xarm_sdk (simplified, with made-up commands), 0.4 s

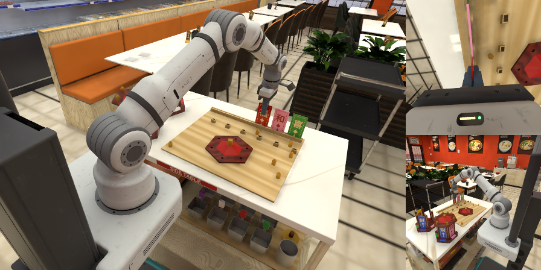R 723 -181 996, 0 -1 -100, -100 6 0, 2. Base. Camera -255 -366 1528, 73 36 -58, 48 -88 6
arm.set_servo_cartesian([723.0, -180.8, 996.4, -179.9, -0.4, -93.5])
arm.set_gripper_position(18)
base.move(0.0, 0.0, 0.0)

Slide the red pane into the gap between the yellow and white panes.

arm.set_servo_cartesian([723.3, -180.8, 1014.0, -179.9, -0.4, -93.5])
arm.set_gripper_position(0)
base.move(-0.1, 0.0, 0.0)
